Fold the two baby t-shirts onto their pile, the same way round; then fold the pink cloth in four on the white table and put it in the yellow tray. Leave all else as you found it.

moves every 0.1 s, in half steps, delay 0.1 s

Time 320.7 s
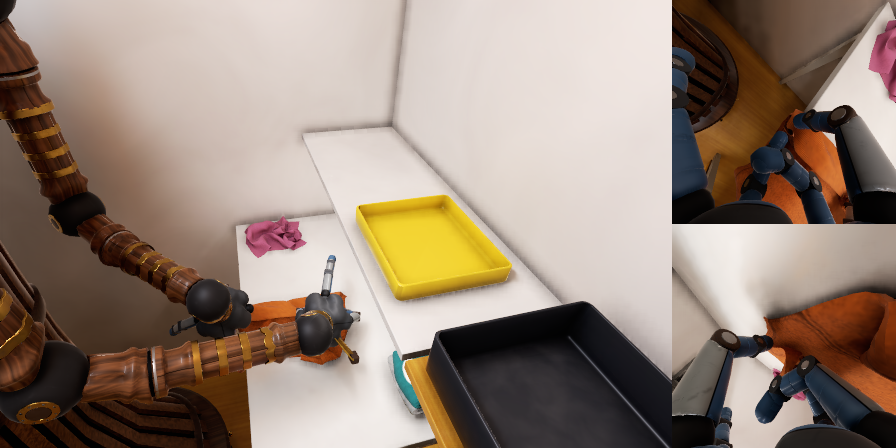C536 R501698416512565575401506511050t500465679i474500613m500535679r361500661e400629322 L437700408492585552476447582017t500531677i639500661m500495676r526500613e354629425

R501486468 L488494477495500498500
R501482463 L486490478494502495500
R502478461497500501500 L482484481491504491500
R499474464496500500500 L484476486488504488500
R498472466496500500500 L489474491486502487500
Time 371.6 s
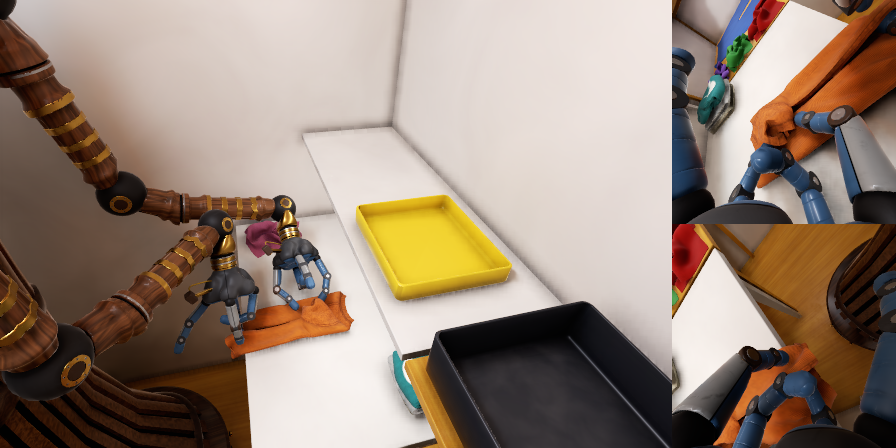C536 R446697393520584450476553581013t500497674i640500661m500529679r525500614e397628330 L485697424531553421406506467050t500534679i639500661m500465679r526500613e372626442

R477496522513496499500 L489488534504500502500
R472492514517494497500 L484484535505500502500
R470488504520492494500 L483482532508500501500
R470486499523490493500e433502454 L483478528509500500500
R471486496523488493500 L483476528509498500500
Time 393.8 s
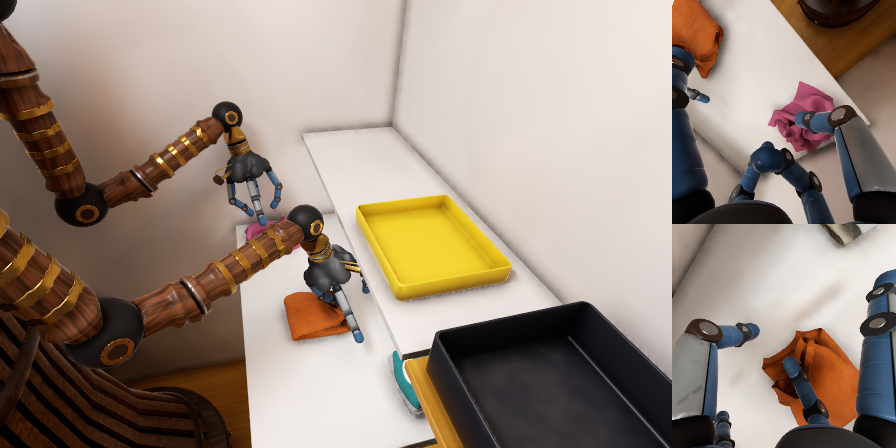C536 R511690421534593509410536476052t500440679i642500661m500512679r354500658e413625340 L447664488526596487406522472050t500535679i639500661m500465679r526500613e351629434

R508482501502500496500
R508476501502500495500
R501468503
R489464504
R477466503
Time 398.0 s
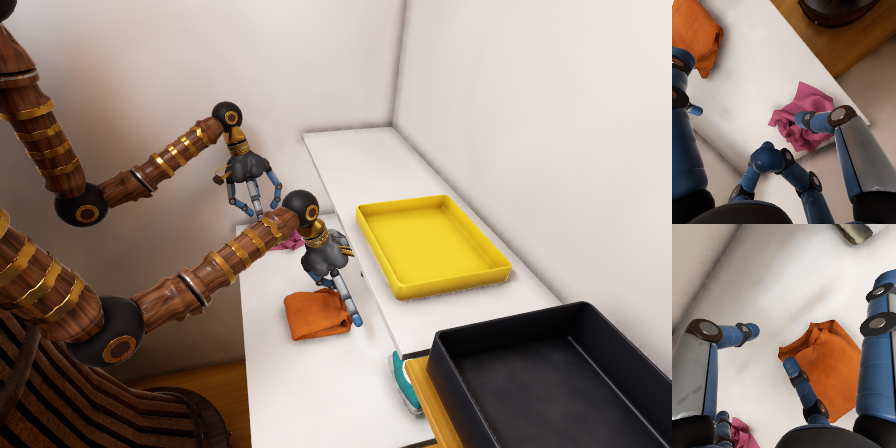C536 R508680426535593513410537476052t500440679i642500661m500512679r354500658e413625340 L447664488526596487406522472050t500535679i639500661m500465679r526500613e351629434

R465494480496500514500
R466498478495502515500
R466500478494500517500
R466502478494500517500
R468506479494500519500
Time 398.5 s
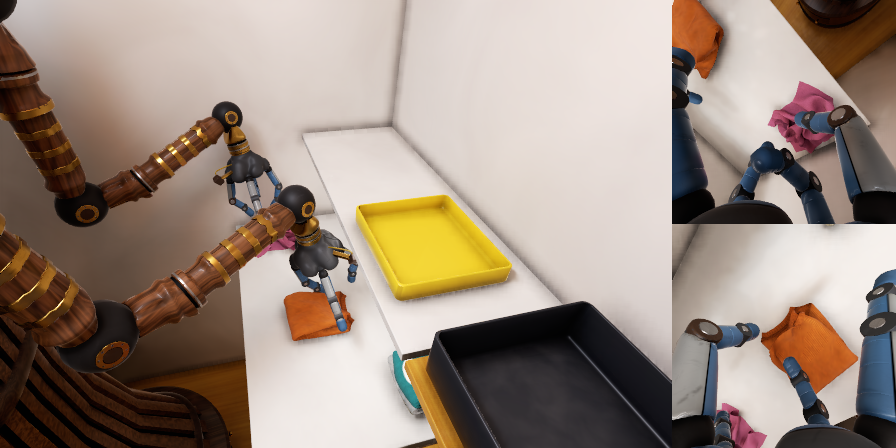C536 R499680422524597510407526475052t500440679i642500661m500512679r354500658e412625339 L447664488526596487406522472050t500535679i639500661m500465679r526500613e351629434

R468508479494500519500
R472506483494500517500
R478508486496500514500
R483506488497500512500
R487506490497500507500
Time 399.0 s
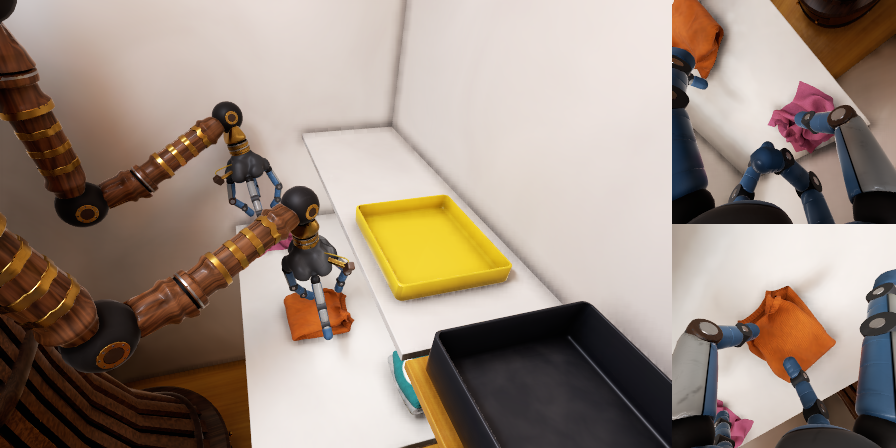C536 R491682417509599505404510474052t500440679i642500661m500512679r354500658e412625339 L447664488526596487406522472050t500535679i639500661m500465679r526500613e351629434

R494502495498500504500
hold
hold
hold
Rt500513501m500506501
hold
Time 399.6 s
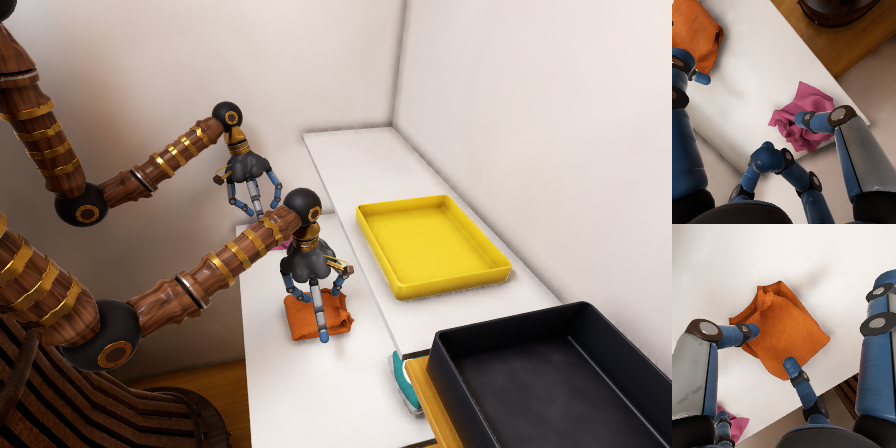C536 R489683416506600504404506474052t500440679i642500661m500512679r354500658e413625339 L447664488526596487406522472050t500535679i639500661m500465679r526500613e351629434

Rt500514500m500506501
Rm500506500
Rt500504499m500506500
Rm500506500
Rm500506500
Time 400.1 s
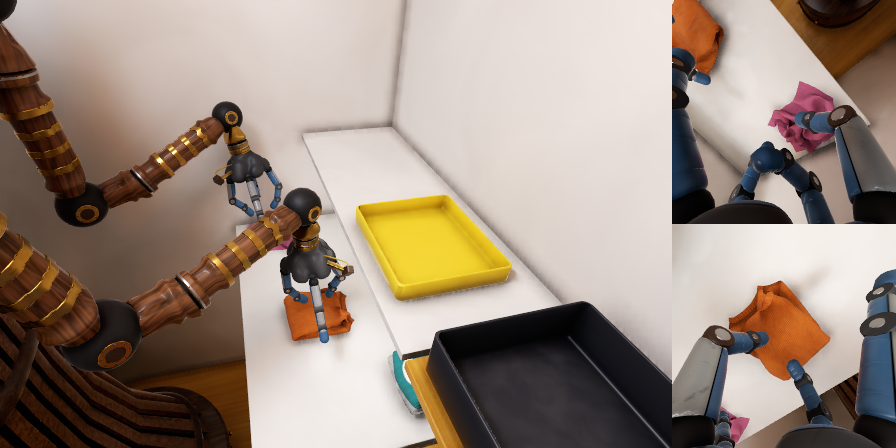C536 R489683416506600504404506474045t500457679i642500661m500522679r354500658e413625339 L447664488526596487406522472050t500535679i639500661m500465679r526500613e351629434

Rm500506500
Rm500506500
Rm500506500
Rm500506499
Rm500506499
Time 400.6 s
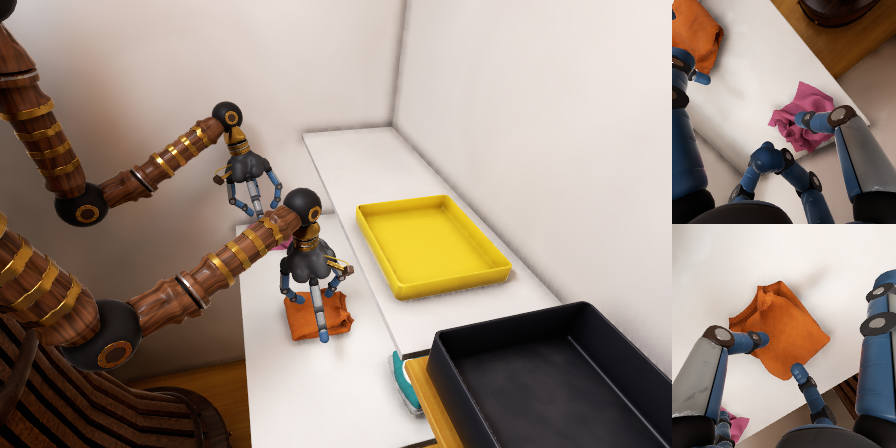C536 R489683416506600504404506474052t500458679i642500661m500529679r354500658e413625339 L447664488526596487406522472050t500535679i639500661m500465679r526500613e351629434

Rm500506499
R503502499m500507500
R505504498m500508501
R509508500499500497500
R513512501500500496500
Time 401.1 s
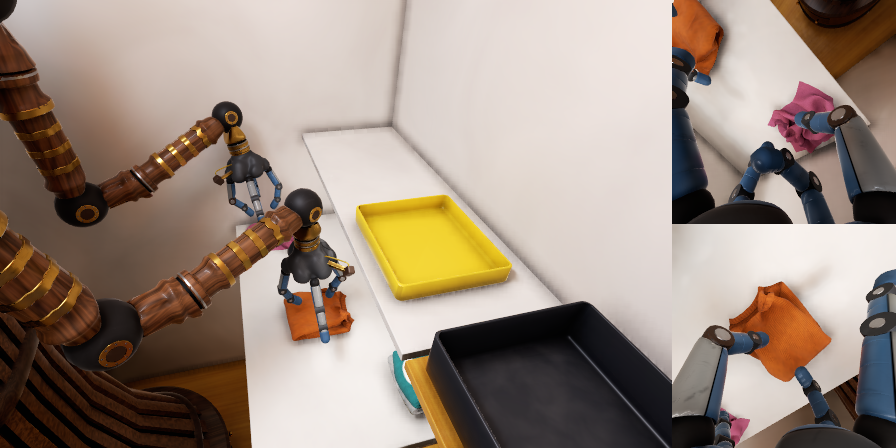C536 R490684416506600504404507474063t500458679i642500661m500540679r354500658e413625340 L447664488526596487406522472050t500535679i639500661m500465679r526500613e351629434

R514518502500500496500
R516520503500500496500
R513524501500500496500
R511524500
R507528499
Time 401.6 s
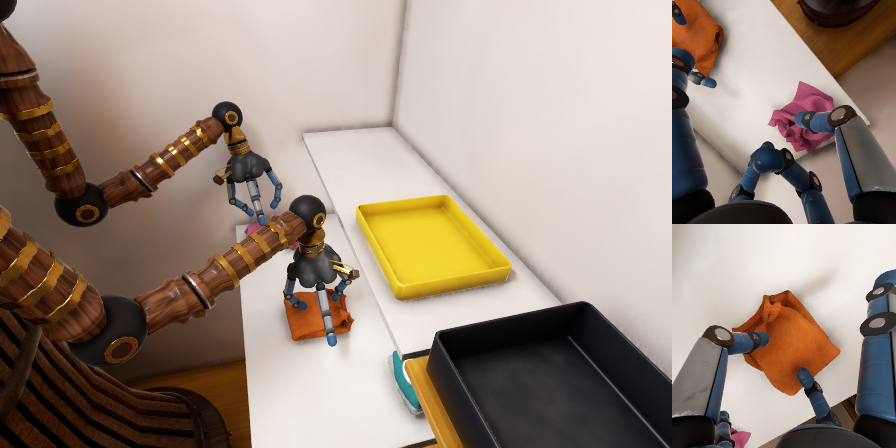C536 R494690417509600503404510474065t500458679i642500661m500542679r354500658e415624341 L447664488526596487406522472050t500535679i639500661m500465679r526500613e351629434

R505526498
R503524499
R501520498
R499514497
R499510497
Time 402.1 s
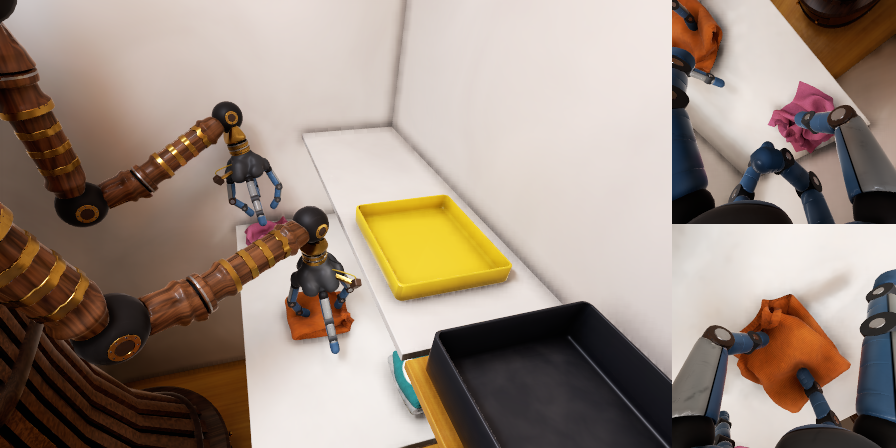C536 R496697418509600503404510474065t500458679i642500661m500542679r354500658e416624341 L447664488526596487406522472050t500535679i639500661m500465679r526500613e351629434

hold
hold
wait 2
R496500498
R495502498499500502500
R491502496
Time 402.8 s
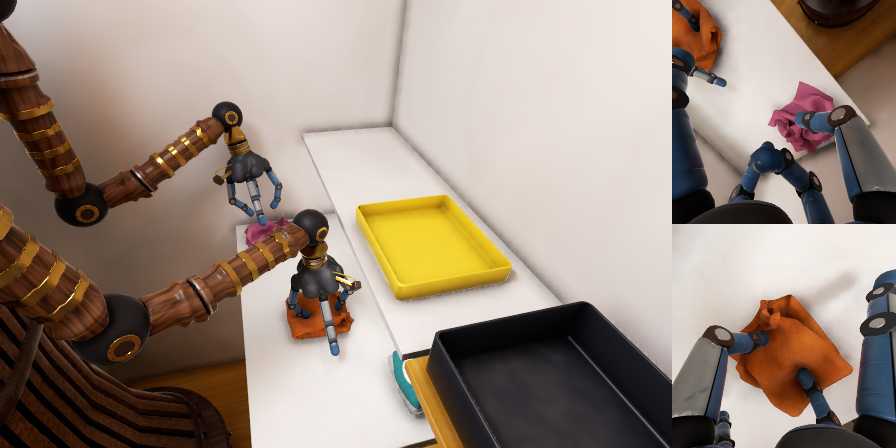C536 R496698418509600503404510474065t500458679i642500661m500542679r354500658e416624341 L447664488526596487406522472050t500535679i639500661m500465679r526500613e351629434

R485502493498500504500
R479502493498500505500
R474502490498500505500
R469502491500500504500
R467500490
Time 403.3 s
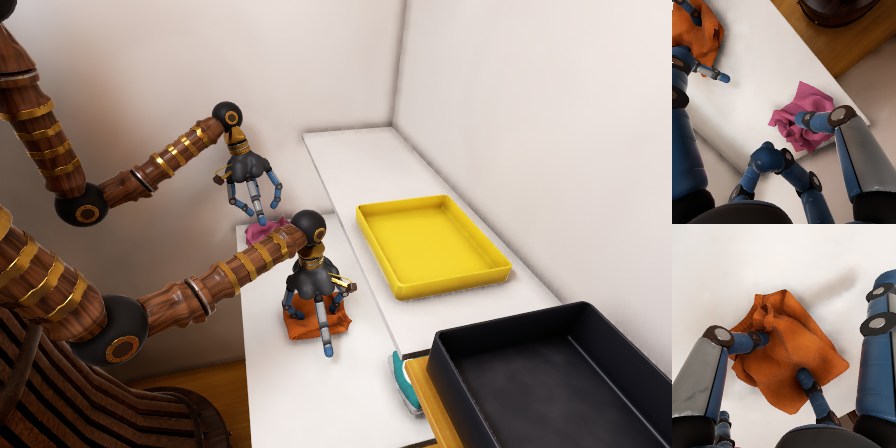C536 R491698416506600501404506474064t500458679i642500661m500541679r354500658e415624341 L447664488526596487406522472050t500535679i639500661m500465679r526500613e351629434

R468500488499500502500
R468502488498500504500
R469500491
R467500490
R466500489
